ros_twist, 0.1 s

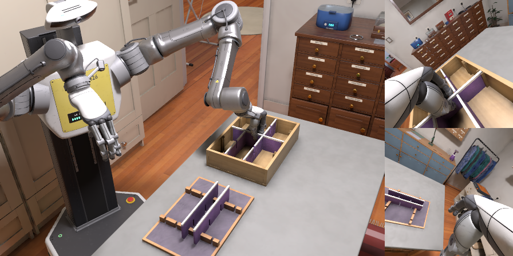R 549 -118 309, 0 0 -100, 100 0 0, 104, tips 9 -10 133, 25 112 135, 7 113 135, -11 113 131. L 540 467 66, 2 5 -100, 22 -97 -4, 1, tips 17 -42 134, 25 -60 136, 7 -57 135, -12 -55 131. Base. Camera 1366 -418 893, -68 49 -55, 60 80 -3

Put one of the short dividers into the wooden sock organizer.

right_twist: {linear: {x: 0.000, y: 0.000, z: 0.000}, angular: {x: 0.00, y: 0.00, z: 0.00}}
right_gripper: {position: 0.104}
right_thumb: {thumb_x: 0.000, thumb_y: 0.000, thumb_z: 0.000}
right_index: {index_x: 0.000, index_y: 0.000, index_z: 0.000}
right_middle: {middle_x: 0.000, middle_y: 0.000, middle_z: 0.000}
right_ring: {ring_x: 0.000, ring_y: 0.000, ring_z: 0.000}
left_twist: {linear: {x: 0.001, y: 0.001, z: 0.005}, angular: {x: 0.00, y: 0.00, z: 0.00}}
left_gripper: {position: 0.002}
left_thumb: {thumb_x: 0.000, thumb_y: 0.000, thumb_z: 0.000}
left_index: {index_x: 0.000, index_y: -0.010, index_z: 0.000}
left_middle: {middle_x: 0.000, middle_y: -0.010, middle_z: 0.000}
left_ring: {ring_x: 0.000, ring_y: 0.000, ring_z: 0.000}
cmd_vel: {linear: {x: 0.000, y: 0.000}, angular: {z: 0.00}}
